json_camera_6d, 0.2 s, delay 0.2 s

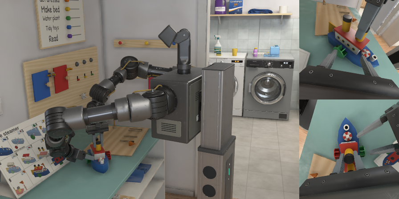R -271 237 1738, 2 96 26, -89 13 -44, 27. L -327 295 1713, 52 33 79, 80 14 -59, 72. Base. Camera 792, -2 -97 -26
{"right": {"position": [-0.271, 0.237, 1.738], "rotation": [0.455, 0.227, -0.861, -0.890, 0.133, -0.436], "gripper": 0.027}, "left": {"position": [-0.327, 0.295, 1.713], "rotation": [0.302, -0.934, 0.191, 0.797, 0.137, -0.589], "gripper": 0.072}, "base": [0.000, 0.000, 0.000]}

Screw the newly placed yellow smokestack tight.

{"right": {"position": [-0.272, 0.238, 1.739], "rotation": [-0.495, 0.241, -0.835, -0.868, -0.114, 0.483], "gripper": 0.000}, "left": {"position": [-0.327, 0.295, 1.714], "rotation": [0.302, -0.934, 0.192, 0.797, 0.137, -0.589], "gripper": 0.072}, "base": [0.000, 0.000, 0.000]}
